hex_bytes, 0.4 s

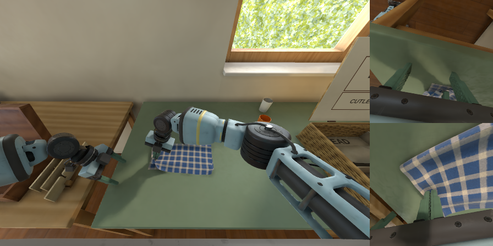R -134 509 299, -31 94 -14, 94 28 -20, 2. L -271 496 221, 48 88 0, -1 0 100, 80. Base. Head 0 45. Camera 530, 0 70 71, 100 0 0

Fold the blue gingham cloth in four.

8267ED81774C8997C8FFF800800800800800800454800800800800800
